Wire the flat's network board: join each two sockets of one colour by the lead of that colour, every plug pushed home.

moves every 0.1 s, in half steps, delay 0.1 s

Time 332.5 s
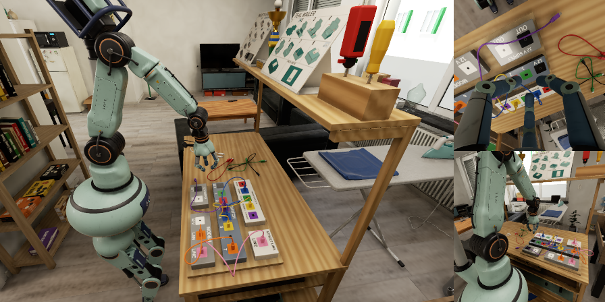C530 R480643460504597524567479571029t500477646i519511646m480512646e417518441

R463566552545496516500
R466580549543500517500
R467588545537502516500
R471586542530502514500
R475576535518498514500
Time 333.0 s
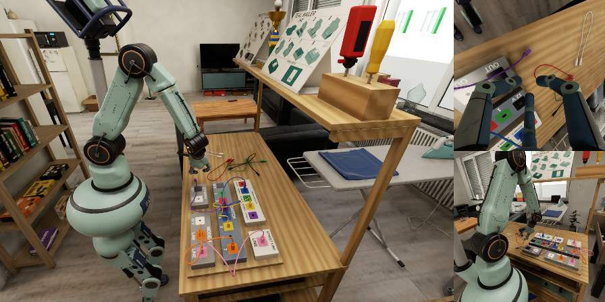C530 R471661473492584554570466563029t500477646i519511646m480512646e440531439

R482564527507496513500
R486546520502494510500
R491530512501496506500
R494518508499498504500
hold
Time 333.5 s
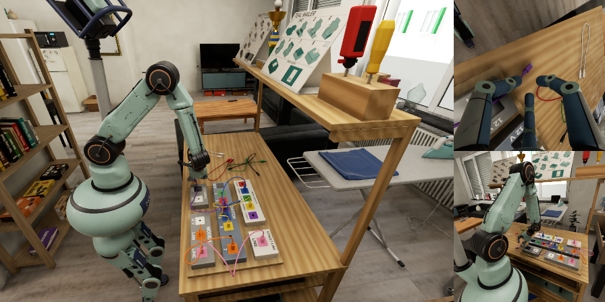C530 R466674479483579558571469563029t500477646i519511646m480512646e451541442

R500504502
R500502500
R500500500
hold
R499500502
R496508509
